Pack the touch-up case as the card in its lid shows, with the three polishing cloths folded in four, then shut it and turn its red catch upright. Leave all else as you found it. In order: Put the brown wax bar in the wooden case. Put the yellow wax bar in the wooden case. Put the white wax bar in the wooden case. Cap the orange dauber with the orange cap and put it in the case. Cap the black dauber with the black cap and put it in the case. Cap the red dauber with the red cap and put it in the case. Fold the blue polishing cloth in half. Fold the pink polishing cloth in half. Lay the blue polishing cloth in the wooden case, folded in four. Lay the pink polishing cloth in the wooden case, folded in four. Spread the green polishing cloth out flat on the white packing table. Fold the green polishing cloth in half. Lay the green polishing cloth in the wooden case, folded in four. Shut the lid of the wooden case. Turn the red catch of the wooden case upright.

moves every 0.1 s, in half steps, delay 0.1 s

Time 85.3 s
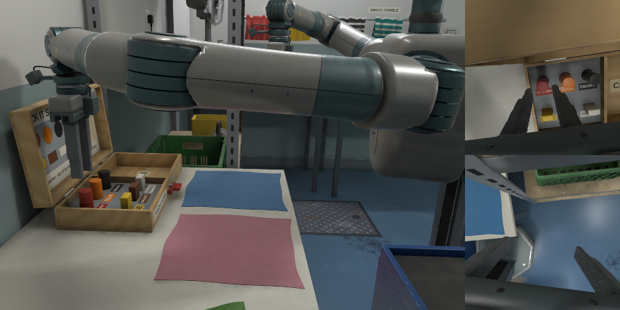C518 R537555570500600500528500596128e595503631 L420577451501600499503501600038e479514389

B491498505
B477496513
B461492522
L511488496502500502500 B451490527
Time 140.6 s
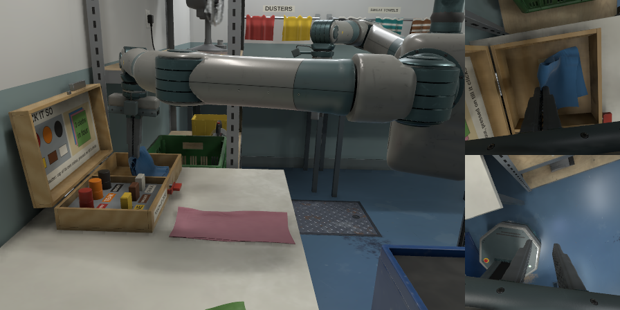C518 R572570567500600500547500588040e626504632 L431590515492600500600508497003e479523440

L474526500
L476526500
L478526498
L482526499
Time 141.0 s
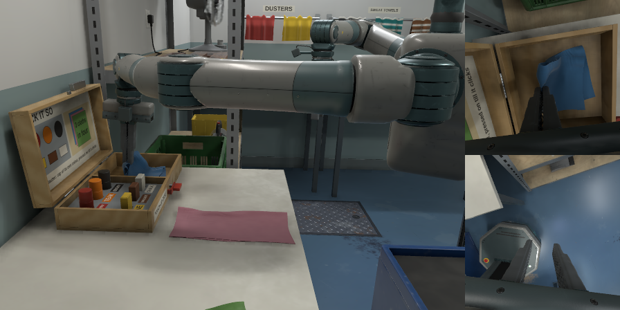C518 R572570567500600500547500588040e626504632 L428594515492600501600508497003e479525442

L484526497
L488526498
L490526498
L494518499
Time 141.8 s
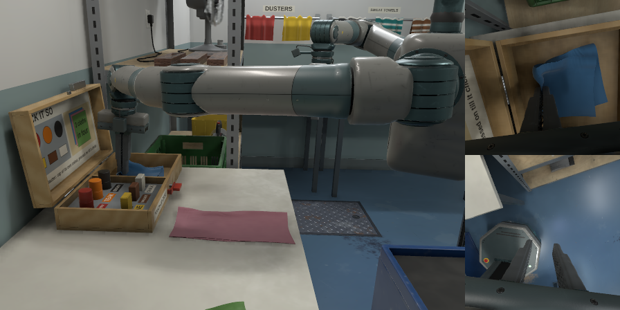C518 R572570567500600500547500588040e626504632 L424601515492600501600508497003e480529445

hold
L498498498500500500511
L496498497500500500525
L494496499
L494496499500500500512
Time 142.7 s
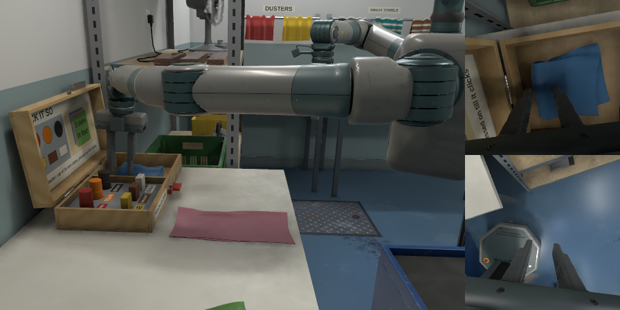C518 R572570567500600500547500588040e626504632 L422600515492600501600508497040e480529447

L500472498
hold
hold
hold
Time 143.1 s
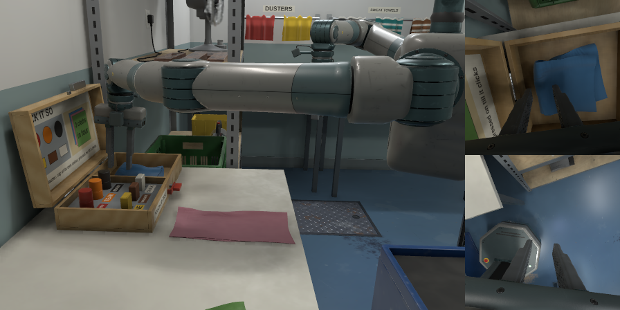C518 R572570567500600500547500588040e626504632 L422596515492600501600508497040e480527447

hold
L507482497
L509468497
L513450496e500472498
L517442493500500498500e499464496
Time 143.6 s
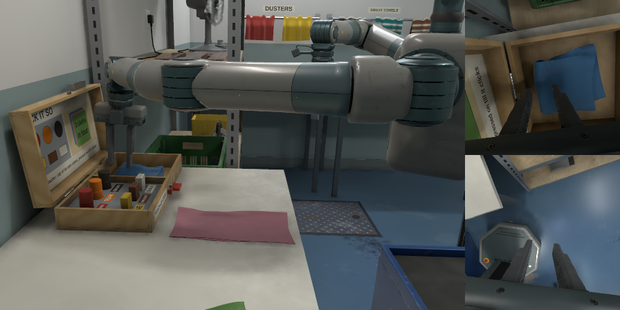C518 R572570567500600500547500588040e627504632 L422594515492600501600508497040e480525446

L527442484499500496500
L537450476
L544464467499500494500
L549476460499500494497
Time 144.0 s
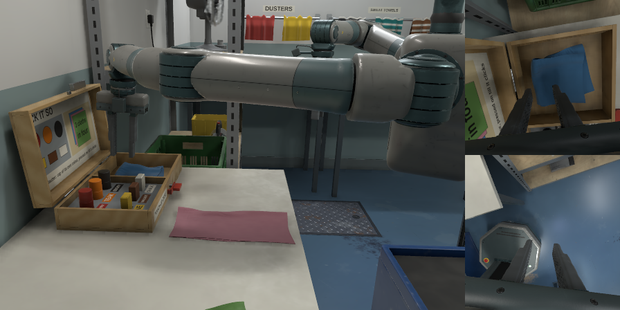C518 R572570567500600500547500588040e627504632 L426586514493600500600507497040e479521443

L552482456501500494500
L554484454501500494500
L555486452499500492500
L554486454499500492500
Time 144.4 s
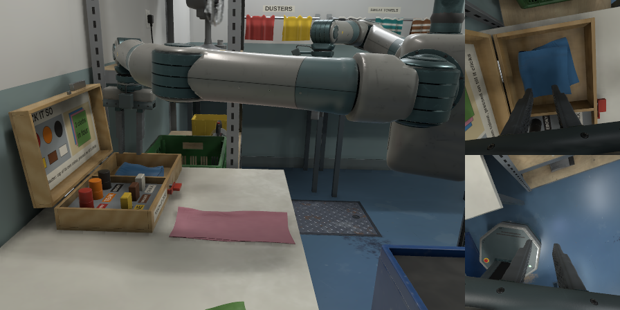C518 R572570567500600500547500588040e627505632 L433583508495600500600505497037e478520433

L550488458
L542490465499500494500
L529494474
hold
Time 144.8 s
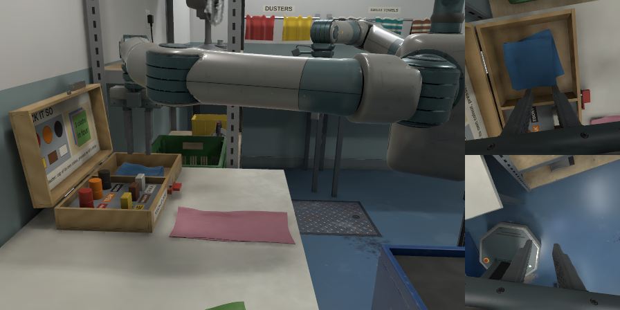C518 R572570567500600500547500588040e627505632 L441582501498600500600502497037e477520424

L507498493500500498500
L505498497
hold
hold
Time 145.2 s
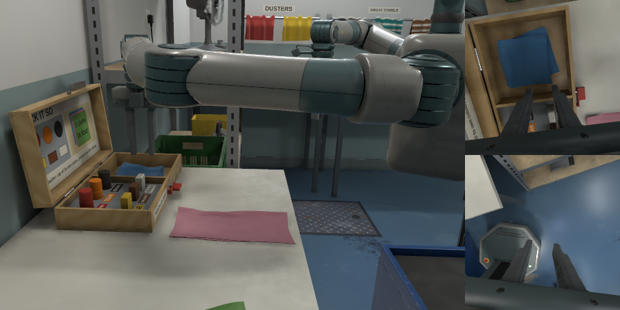C518 R572570567500600500547500588040e627505632 L443581500500600500600500497037e477520422

L501512496500496500496
L497528491500490500493e500508498
L494552489500484500500
L492566487500480500500
L496568489500482500500
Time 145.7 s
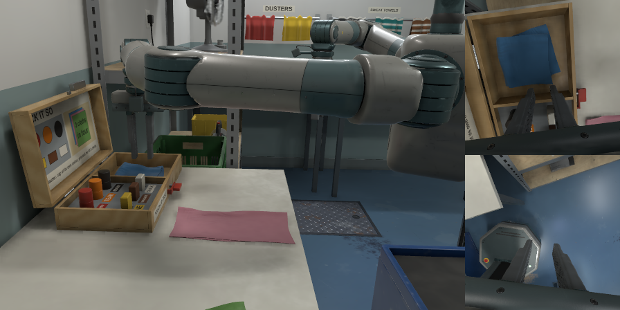C518 R572570567500600500547500588040e627505632 L442586499500600500600500502030e477522421

L497562491
L499554494
L501548496
L503544496
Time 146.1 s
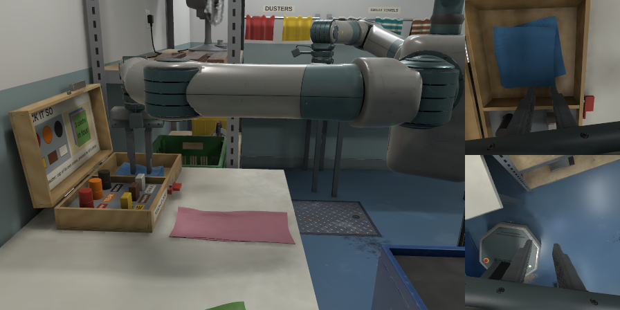C518 R572570567500600500547500588040e627505632 L441596498500600500600500508030e477527420

L502536498
L502526498
hold
hold
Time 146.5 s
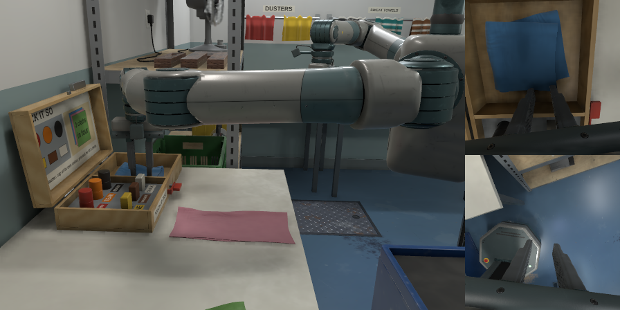C518 R572570567500600500547500588040e627505632 L441602498500600500600500508030e477530420

hold
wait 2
L500500498
L500504498
L502506498
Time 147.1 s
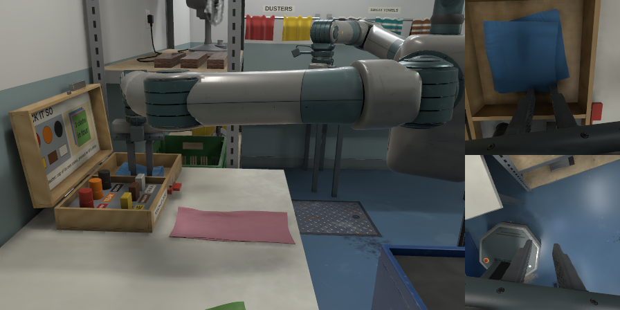C518 R572570567500600500547500588040e627505632 L441602498500600500600500508030e477530420

L502506498
L502506500
L502508498500500500497
L502508498500500500509
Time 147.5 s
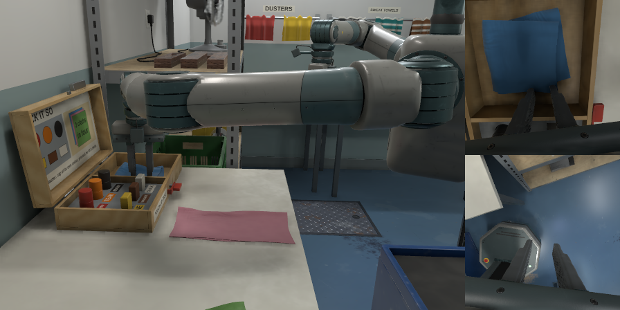C518 R572570567500600500547500588040e627505632 L441603498500600500600500508030e477531420

L502508498
hold
L500506498
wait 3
L502506498500500500493
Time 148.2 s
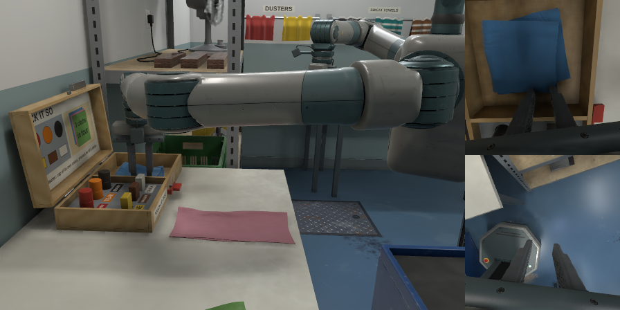C518 R572570567500600500547500588040e626505632 L441603498500600500600500508029e477531420

hold
L502504498
hold
L502506498500500498495
hold
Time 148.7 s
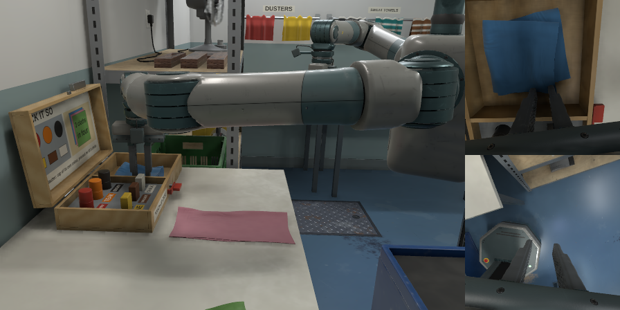C518 R572570567500600500547500588040e626505632 L441603498500600500600500508022e477531420

L502504498
hold
L502506498500500500495
hold
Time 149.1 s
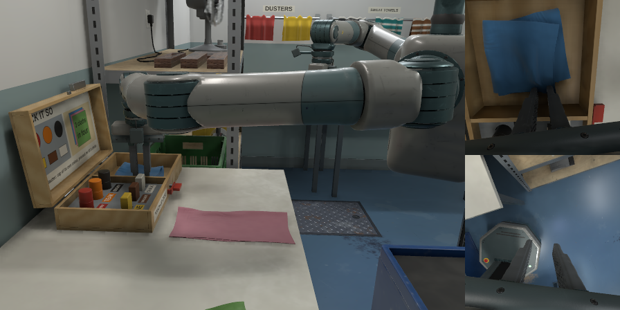C518 R572570567500600500547500588040e626505632 L441603498500600501600500508018e477531420

hold
hold
L502504498498500500496
hold
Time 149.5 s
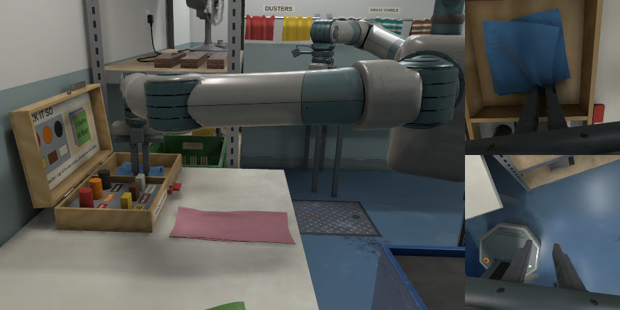C518 R572570567500600500547500588040e627505632 L441604498500600501600500508013e477531420

L502506498
hold
L504506499500500500497
hold
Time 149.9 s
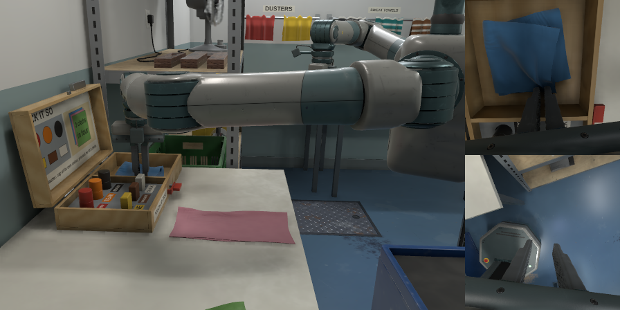C518 R572570567500600500547500588040e627505632 L441604498500600500600500509003e477531420

L502506498500500498505
hold
L502506498500500498497
L502506498500500500497
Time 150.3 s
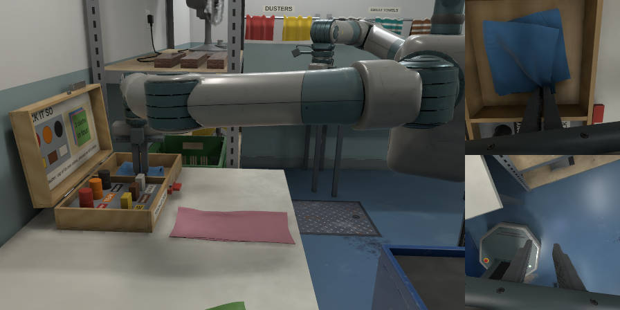C518 R572570567500600500547500588040e627505632 L441604498500600500600500509005e477531420

hold
hold
hold
hold
